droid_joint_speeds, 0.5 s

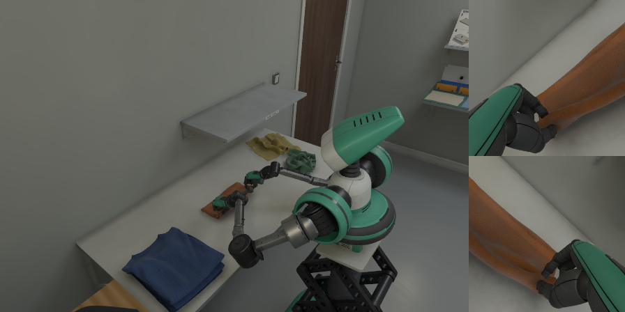R joints 33 21 -32 96 10 -64 28, 599 -114 41, 19 1 -98, 97 13 19, 0, tips 18 40 123, 17 59 125, 7 44 64, -10 41 57, -22 41 52. L joints 56 40 -67 98 21 -60 60, 592 124 41, 18 -1 -98, -98 6 -18, 0, tips 17 -41 123, 16 -59 125, 7 -45 63, -10 -43 56, -22 -42 51. Torso joints 261. Base. Camera -296 1049 1170, 55 -64 -53, -77 -64 -2

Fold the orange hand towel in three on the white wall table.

[-0.01, 0.03, 0.04, 0.12, -0.05, 0.02, 0.02, 1.00, 0.000, 0.000, 0.000, 0.000, 0.000, 0.000, 0.000, 0.002, -0.001, -0.002, 0.002, -0.002, -0.001, 0.002, -0.002, 0.00, 0.05, 0.05, 0.13, -0.10, -0.02, 0.04, 1.00, 0.000, 0.000, 0.000, 0.000, 0.000, 0.000, 0.000, 0.000, 0.000, 0.000, 0.000, 0.000, 0.000, 0.000, 0.000, 0.000, 0.000, 0.000, 0.000]
